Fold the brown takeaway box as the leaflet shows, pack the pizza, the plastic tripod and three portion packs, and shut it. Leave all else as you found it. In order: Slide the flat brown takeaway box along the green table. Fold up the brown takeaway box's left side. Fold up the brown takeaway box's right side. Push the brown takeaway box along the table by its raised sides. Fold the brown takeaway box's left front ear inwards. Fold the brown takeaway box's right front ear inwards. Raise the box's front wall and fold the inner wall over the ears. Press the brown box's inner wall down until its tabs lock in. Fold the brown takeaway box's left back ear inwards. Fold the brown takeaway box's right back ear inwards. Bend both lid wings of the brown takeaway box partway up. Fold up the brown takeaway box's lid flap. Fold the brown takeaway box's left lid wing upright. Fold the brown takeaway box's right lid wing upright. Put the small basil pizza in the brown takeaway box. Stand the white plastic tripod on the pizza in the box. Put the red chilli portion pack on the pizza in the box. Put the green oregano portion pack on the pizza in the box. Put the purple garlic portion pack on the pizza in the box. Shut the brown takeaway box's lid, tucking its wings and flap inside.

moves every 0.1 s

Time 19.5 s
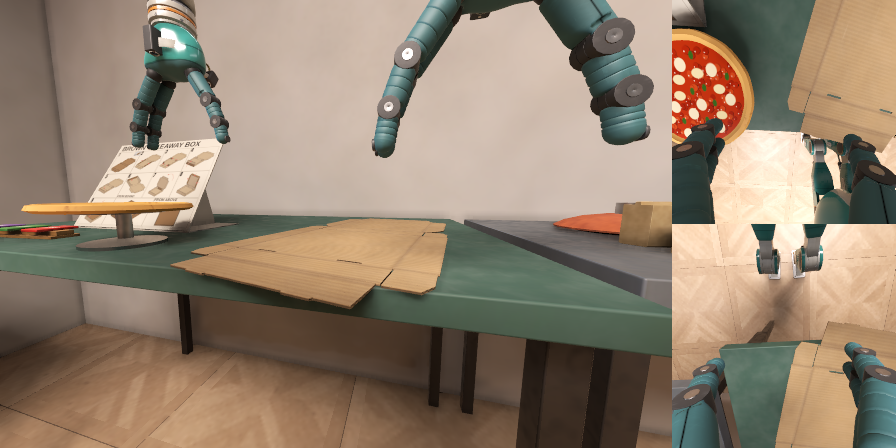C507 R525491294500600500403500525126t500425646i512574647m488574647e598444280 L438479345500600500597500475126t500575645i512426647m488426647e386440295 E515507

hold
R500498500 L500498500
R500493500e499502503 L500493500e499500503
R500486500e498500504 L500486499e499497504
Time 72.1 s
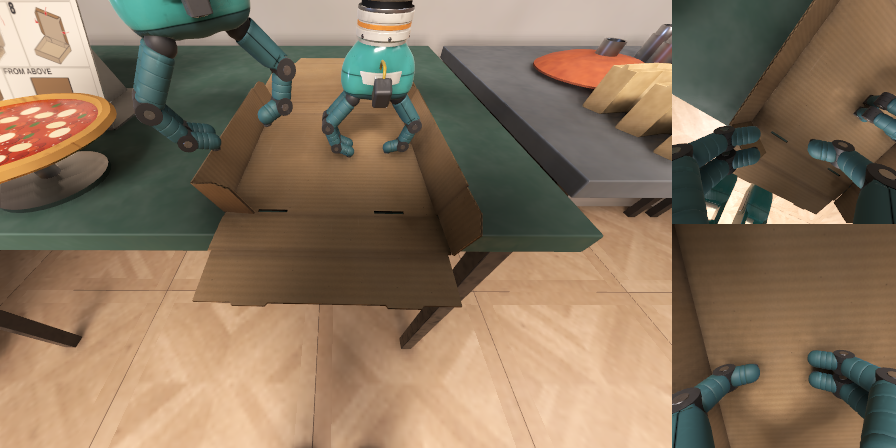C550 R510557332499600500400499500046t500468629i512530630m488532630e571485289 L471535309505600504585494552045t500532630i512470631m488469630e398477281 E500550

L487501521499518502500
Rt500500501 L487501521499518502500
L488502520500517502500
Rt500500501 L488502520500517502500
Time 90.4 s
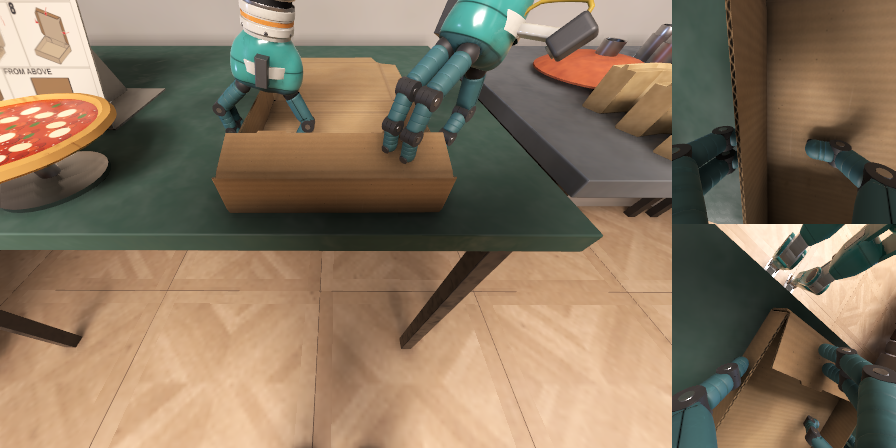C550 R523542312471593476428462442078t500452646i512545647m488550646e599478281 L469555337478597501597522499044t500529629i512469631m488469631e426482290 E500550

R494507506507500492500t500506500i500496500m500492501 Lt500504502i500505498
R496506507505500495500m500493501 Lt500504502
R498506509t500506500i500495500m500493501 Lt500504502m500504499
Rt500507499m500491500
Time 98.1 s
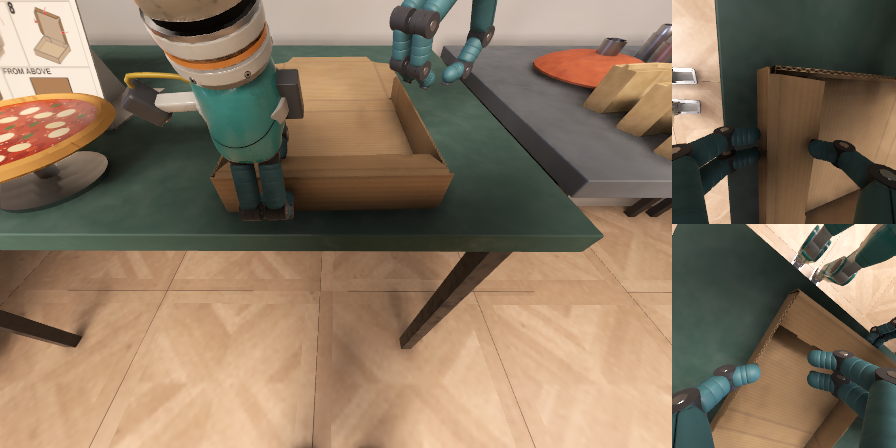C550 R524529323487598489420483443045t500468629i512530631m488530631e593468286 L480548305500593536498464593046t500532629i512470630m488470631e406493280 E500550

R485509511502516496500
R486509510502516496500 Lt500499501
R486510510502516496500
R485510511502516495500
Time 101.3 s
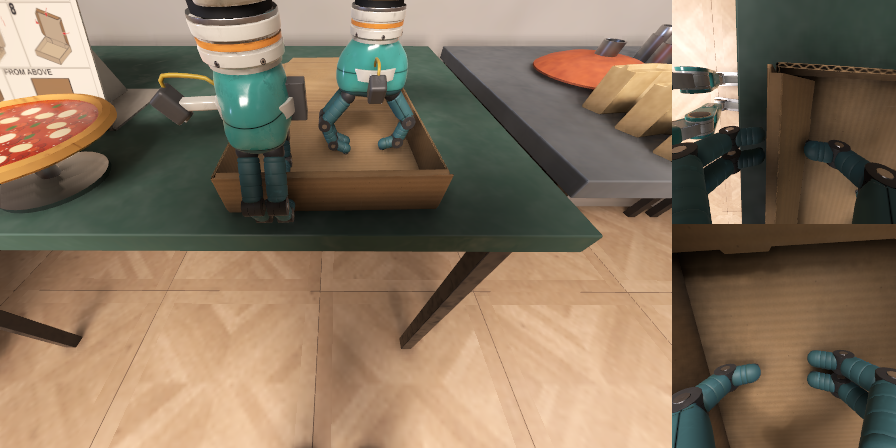C550 R509557334499600500400499497044t500469630i512530631m488530631e568480291 L480553303500600505497495600037t500528628i512474630m488474630e409494281 E500550

hold
Rm500503502
R500501501500500500500 L500500501500500500500
hold
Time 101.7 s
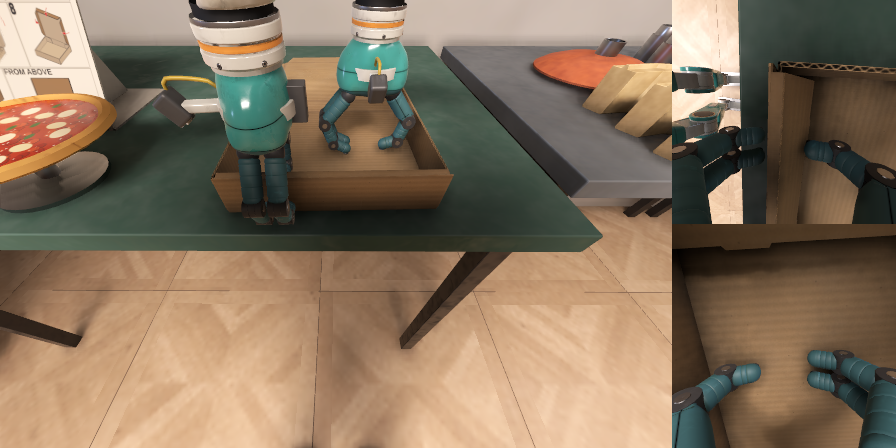C550 R509557334499600500400499497044t500469630i512531631m488531631e568480291 L480554303500600503497497600037t500528628i512474630m488474630e409494281 E500550

Lt500497500i500502500m500502500
Rt500499500
Rt500499499
Ri500502500m500502500 Lt500497500i500502500m500502500
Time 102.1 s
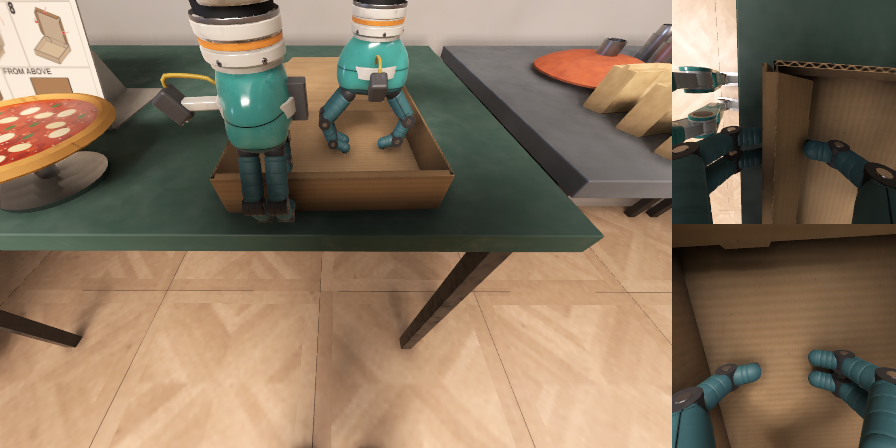C550 R509557334499600500400499497046t500469630i512531632m488531632e568480291 L480553303500600504497496600034t500527628i512476629m488476630e409494281 E500550

Lt500497500
R500503499m500501500 L500502498
R500506498i500501500m500501500 L500503496498500500500t500497500i500501500m500501500
R500509497499500499500 L500504495497501499500
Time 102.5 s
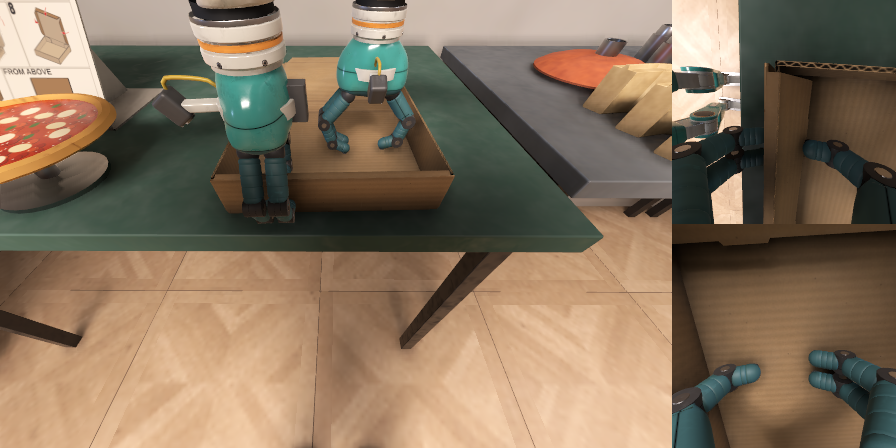C550 R509557334499600501400499497046t500468629i512531630m488532631e568480291 L480554302500600502497498600033t500527629i512477629m488477630e409494281 E500550

Ri500501501m500501500 L500503494497501499500
Rm500500501 L500503494497500500500
Ri500501501 L500502495
hold
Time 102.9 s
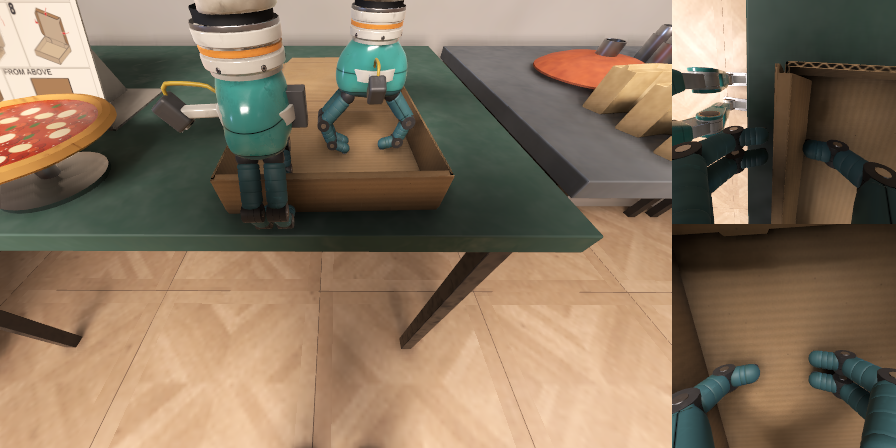C550 R508557334499600500400499497046t500468629i512531630m488531630e568481291 L481554300500600500497500600032t500527629i512478629m488477629e409494281 E500550

Ri500500502
hold
Rt500501501
Rm500500502
hold
Rm500499502
Rt500501501
hold
hold
hold
Rt500501502i500501503
hold
hold
Rt500501501i500501502
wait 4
Rt500501500
Ri500501501
hold
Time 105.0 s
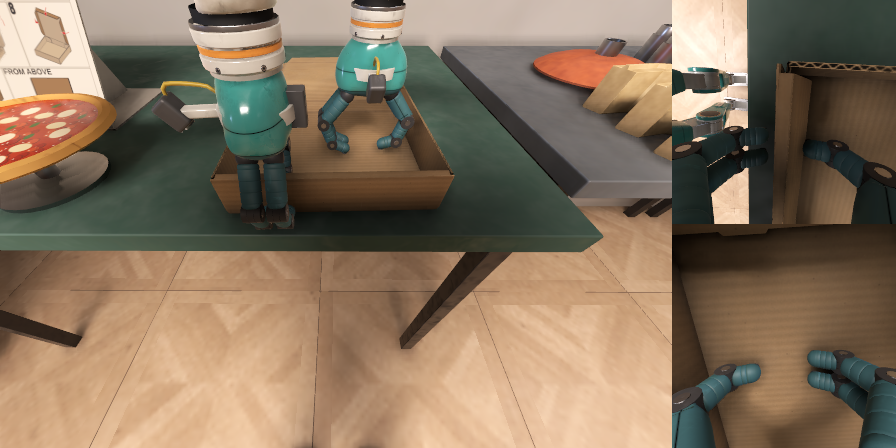C550 R508557334499600500400499497044t500469629i512530630m488530631e568481291 L481554300500600500497500600032t500527629i512478629m488477629e409494281 E500550

hold
Rm500500501
hold
Rt500500501
Ri500502502
hold
hold
hold
Rt500499501
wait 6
Ri500503502
Rt500498501
hold
hold
Rm500500501
hold
hold
R502499498
R502486498t500498501
R500473500t500499500 Lt500496499i500502500m500502500
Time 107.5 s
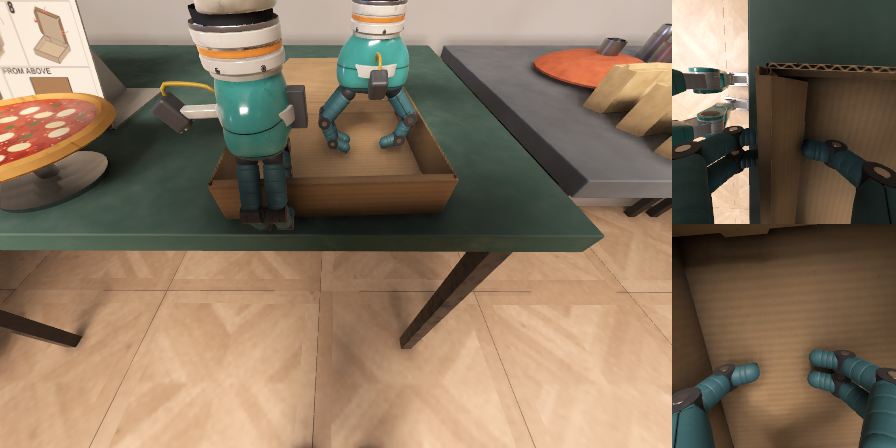C550 R509554334500600500400500497047t500467630i512532632m488531631e569479291 L480554300500600499497501600031t500525629i512477630m488477630e409494281 E500550

R500468500t500501499i500499499m500500499
R500469499i500498498 Lt500496499i500503499
R500471499 Lt500495499i500504499m500504499
R500479497500495499500 Li500505499
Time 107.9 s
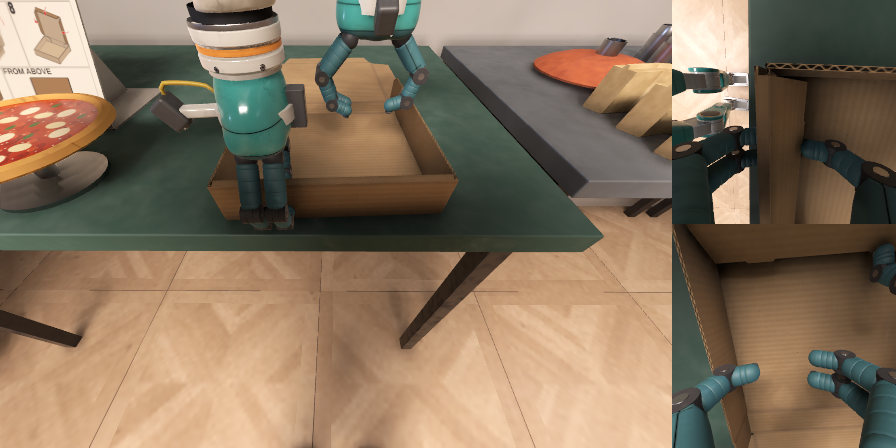C550 R509540334500600500400500497045t500468629i512531631m488530631e571472292 L480554300500600499497501600030t500524629i512477630m488478630e409494281 E500550

R499492493502488498500 Lt500495498i500505498m500505498
R499499491503484497500e502493500 Lt500494498i500506498m500505498
R500500491503484497500 Lm500505498
R500499491502484497500 Lt500493498i500505499m500505499
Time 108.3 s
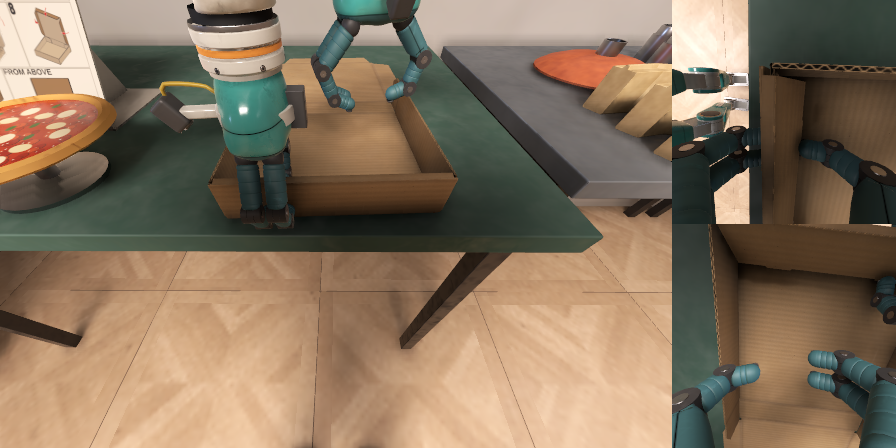C550 R509538330503600505403504476045t500468629i512531630m488530630e572469292 L480554300500600500497500600025t500522629i512480629m488480629e409494280 E500550

R499501491502483497500 Lt500493497i500506499m500505499
R499500491503483497500 Lt500492496m500505499
R500499491503483497500 Lt500492496i500507498m500506498
R500499491503483497500 Lt500492497i500507498m500506499
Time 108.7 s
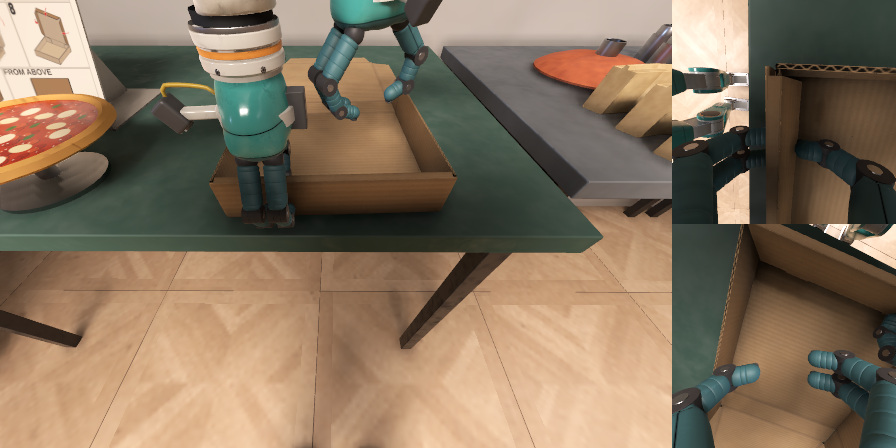C550 R508537327506599510413510452045t500468629i512531630m488530630e574468292 L480554300500600499497501600019t500518628i512483629m488483629e409494280 E500550

R499500491503484497500 Li500507497m500507498
R499500491502483497500 Lt500492497i500507498m500507498
R500499491502483497500 Lt500491496i500507498m500507498
R500499491503484497500 Lt500491496i500507498m500507498
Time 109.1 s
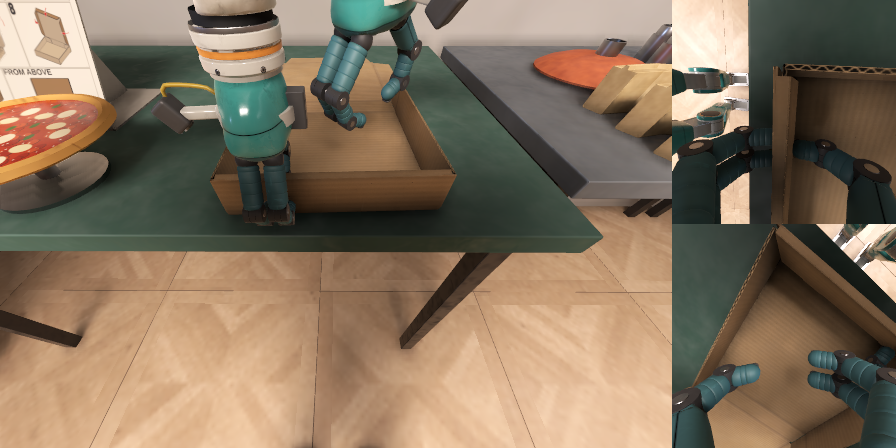C550 R508537323507598516429516432045t500468629i512531630m488530630e575466291 L481554300500600499497501600013t500516628i512486629m488486629e409495280 E500550

R500500491503484497500 Lt500490494i500508497m500507497
R499500491503483497500 Lt500489494i500509497m500509497
R499499491503483497500e503493500 Lt500488493i500510496m500509496
R500499491502483497500e503492500 Lm500510496
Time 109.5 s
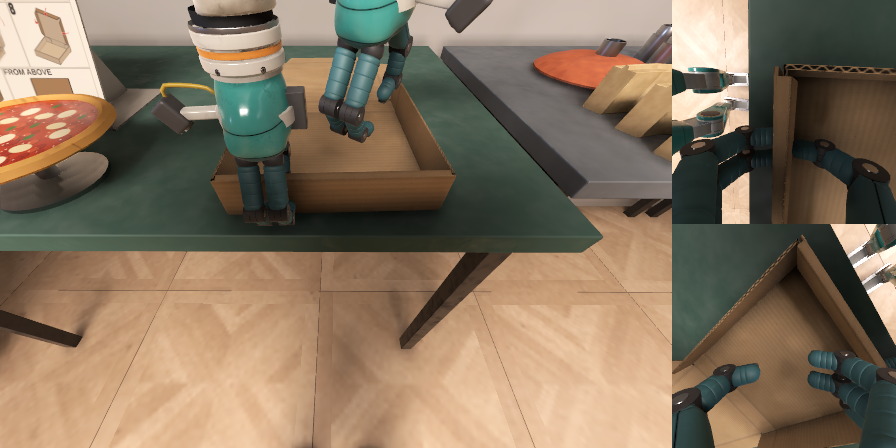C550 R508536319506597523449523417045t500468629i512531630m488530630e577464291 L480554300500600499497501600011t500515629i512487630m488487629e409495280 E500550

R500499491502484497500 Lt500487492i500511495
R500499491503484497500
R500499492503483497500
R500499491503483497500
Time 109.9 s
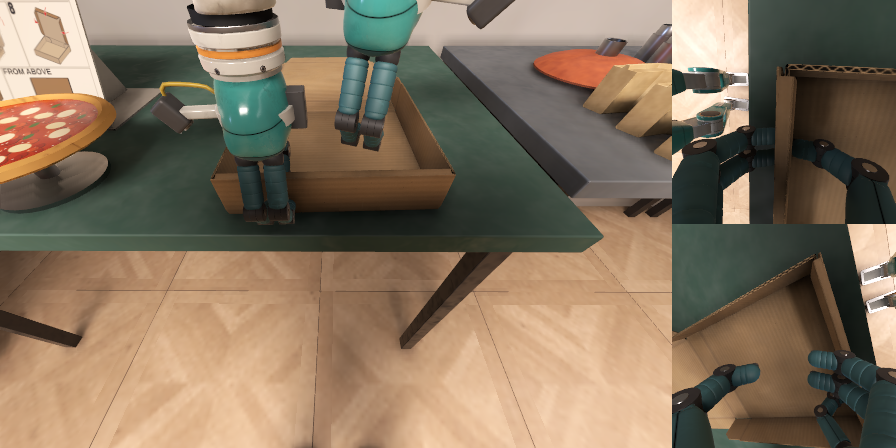C550 R508535315504596528473528408045t500468629i512531630m488530630e578462291 L480554300500600500497500600009t500514629i512488629m488488629e409494280 E500550

R500499491503484497500
R500499491503484497500 Lt500488493i500510496m500509496
R500499492502483497500
R500506494501488498500
